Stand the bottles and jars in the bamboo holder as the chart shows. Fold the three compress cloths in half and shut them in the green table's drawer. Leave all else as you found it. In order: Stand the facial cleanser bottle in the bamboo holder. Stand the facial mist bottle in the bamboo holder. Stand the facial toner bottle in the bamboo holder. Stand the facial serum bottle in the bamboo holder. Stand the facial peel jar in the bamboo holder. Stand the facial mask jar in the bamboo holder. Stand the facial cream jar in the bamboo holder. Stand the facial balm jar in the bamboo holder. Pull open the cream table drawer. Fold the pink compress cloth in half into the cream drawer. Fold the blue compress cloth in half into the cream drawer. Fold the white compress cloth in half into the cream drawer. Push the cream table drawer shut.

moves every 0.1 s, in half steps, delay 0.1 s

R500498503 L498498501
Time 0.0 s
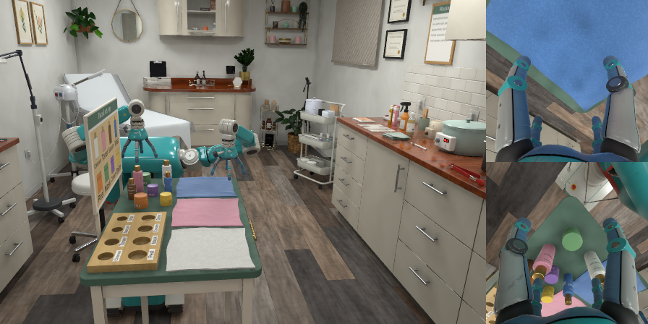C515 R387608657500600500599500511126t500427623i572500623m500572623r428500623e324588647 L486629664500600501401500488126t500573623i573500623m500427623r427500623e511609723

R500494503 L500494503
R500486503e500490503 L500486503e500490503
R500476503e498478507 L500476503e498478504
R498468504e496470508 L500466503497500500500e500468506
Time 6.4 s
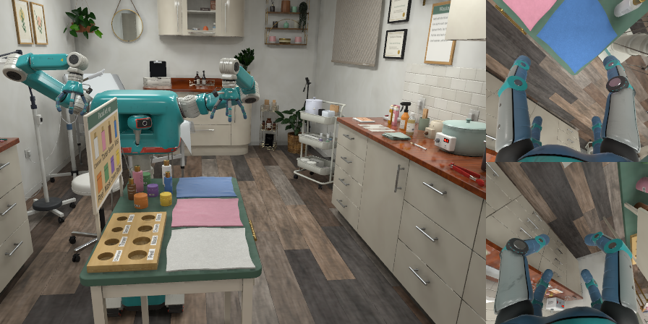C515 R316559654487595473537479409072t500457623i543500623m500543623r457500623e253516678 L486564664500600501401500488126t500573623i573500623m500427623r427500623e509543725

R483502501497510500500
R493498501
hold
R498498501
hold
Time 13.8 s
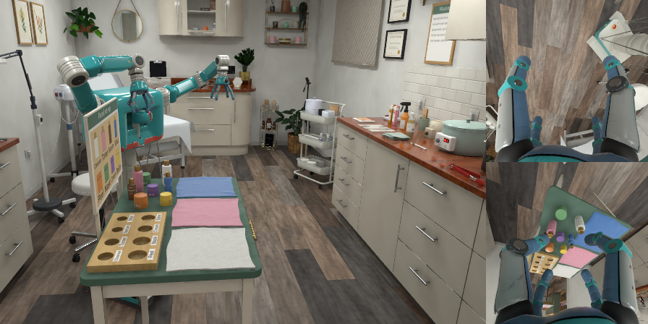C515 R389560675517595473595477479072t500457623i543500623m500543623r457500623e333516635 L469564830499600500459500409126t500573623i573500623m500427623r427500623e428543880

hold
hold
hold
hold
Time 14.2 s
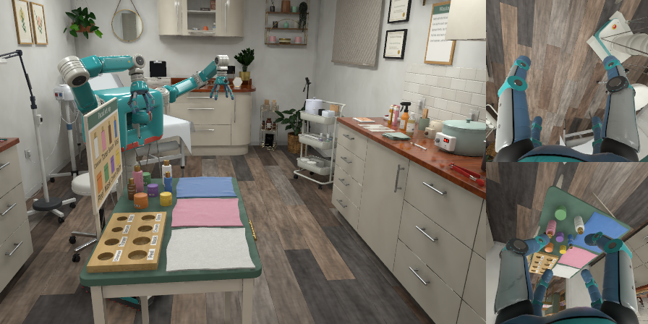C515 R389560676517595473595477480072t500457623i543500623m500543623r457500623e334517635 L468564830499600500459500409126t500573623i573500623m500427623r427500623e427543881

hold
hold
hold
hold
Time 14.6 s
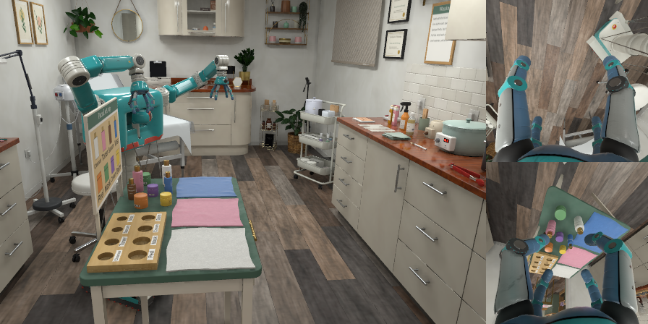C515 R389560676517595473595477480072t500457623i543500623m500543623r457500623e334517635 L468564831499600500460500408126t500573623i573500623m500427623r427500623e427543881

hold
hold
hold
hold
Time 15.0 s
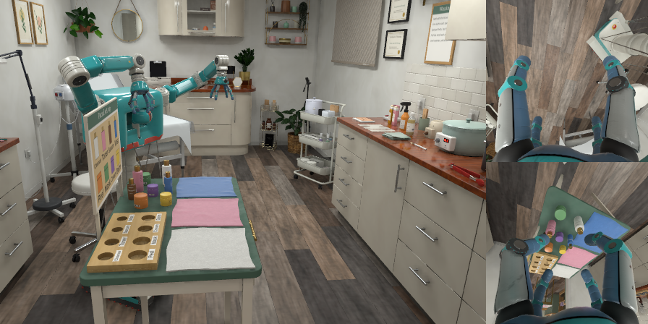C515 R389560676517595473595477480072t500457623i543500623m500543623r457500623e334517635 L468564831499600500460500408126t500573623i573500623m500427623r427500623e427543881

B505500507
B513500520
B522501531
L504502502 B530501541
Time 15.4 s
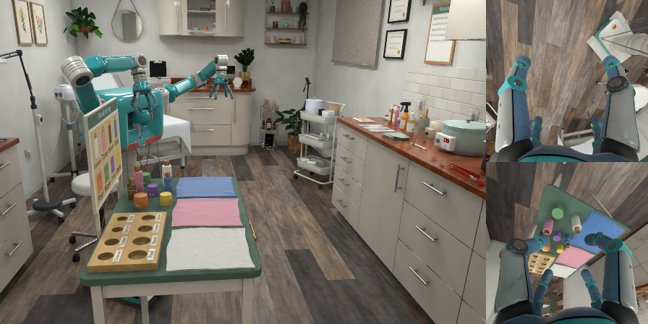C515 R393560677518595474596477483072t500457623i543500623m500543623r457500623e341517634 L467564834500600500463500407126t500573623i573500623m500427623r427500623e425543883

R503498500 B538502550
B543503556
B546505561
L500498503 B548506563
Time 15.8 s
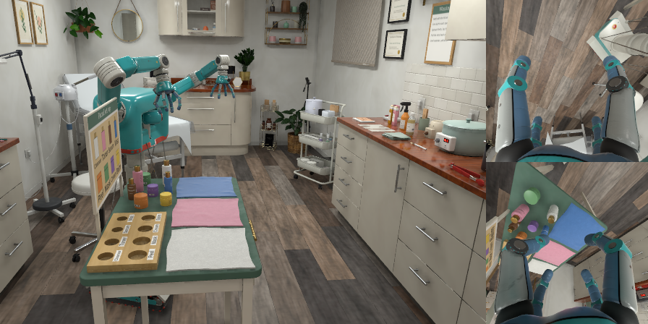C515 R422560682522595477597477499072t500457623i543500623m500543623r457500623e377516631 L469564849500600500479500402126t500573623i573500623m500427623r427500623e418543890

B548507558
R501498502 B544509550
B539510542
L497496500 B533512531
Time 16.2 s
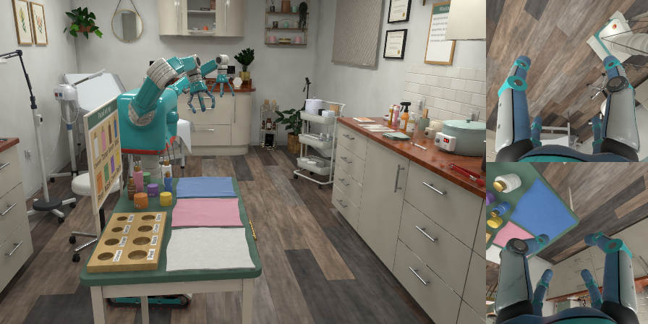C515 R460560695526595483595477522072t500457623i543500623m500543623r457500623e427516635 L466564869499600500502500400126t500573623i573500623m500427623r427500623e407543897

R496498498 B525513519
L500498500 B516515505
R493496498 L497496497 B507516491
L495496497 B505516484
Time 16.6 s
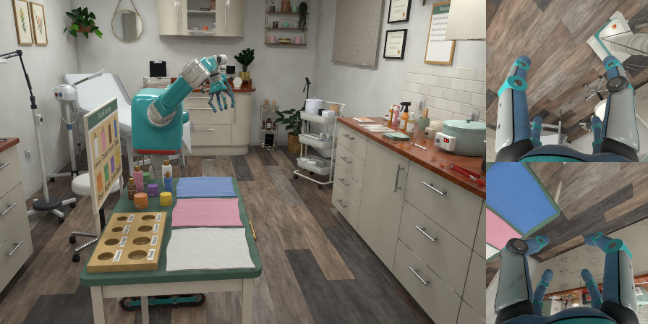C515 R479560705528595486592478533072t500457623i543500623m500543623r457500623e453517641 L465564879499600499514500401126t500573623i573500623m500427623r427500623e402543899

B511516491
B522515494
B534514485
B544513481
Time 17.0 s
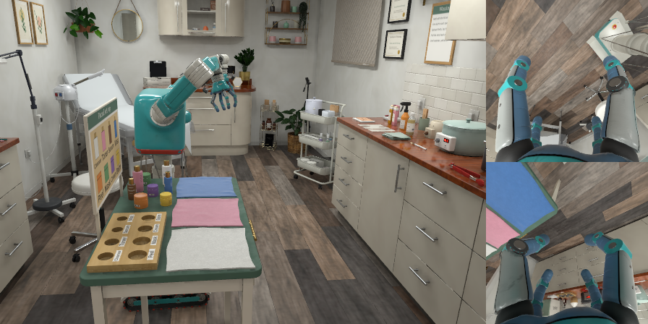C515 R483560707529595487591477534072t500457623i543500623m500543623r457500623e460516643 L468564880500600500515500401126t500573623i573500623m500427623r427500623e407543901

B552512480
B558511479
B563510478
B568509478
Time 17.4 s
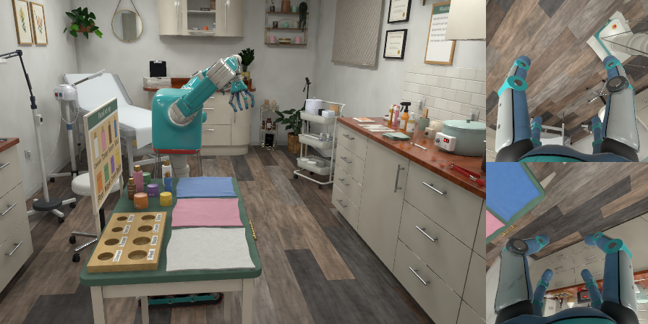C515 R509560711529595487591477534072t500457623i543500623m500543623r457500623e488516648 L493564885500600500515500401126t500573623i573500623m500427623r427500623e435543905

B569508479
B567507479
B563506478
L493494498 B559505477
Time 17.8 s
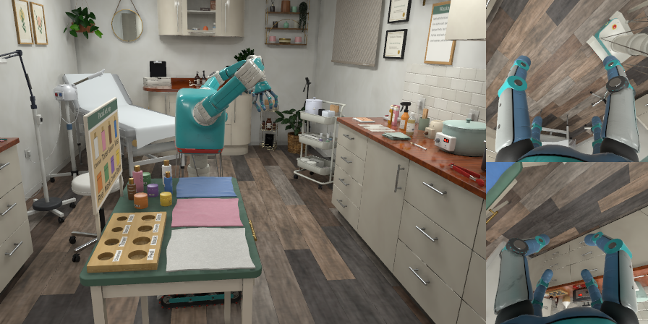C515 R538560716528595487591477534072t500457623i543500623m500543623r457500623e516516652 L521565889499600499515500401126t500573623i573500623m500427623r427500623e462543909

B552504478
B543503478
R493496498 B533503479
B522503481
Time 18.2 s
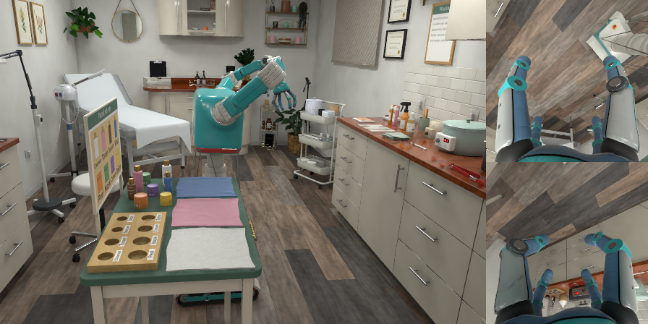C515 R558560719528595487591478534072t500457623i543500623m500543623r457500623e534516655 L543564892499600499515500401126t500573623i573500623m500427623r427500623e482543912

B511502482
B505502484
R497498500 B505501486
B509501483
